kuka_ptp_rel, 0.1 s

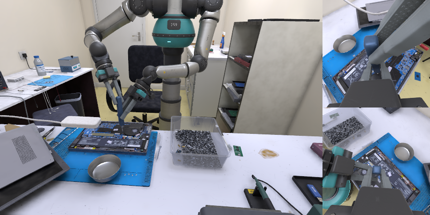R joints 5 62 -25 112 67 -51 -17, 389 -221 182, 40 41 -82, 70 -71 -1, 19. L joints 21 -4 -62 78 2 -48 22, 390 -214 112, 51 -51 -70, -71 -71 0, 19. Torso joints 363. Camera 992 -1 472, -89 -6 -46, -7 100 1

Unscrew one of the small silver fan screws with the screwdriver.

R: GRIP(1.3)
L: GRIP(0.0)
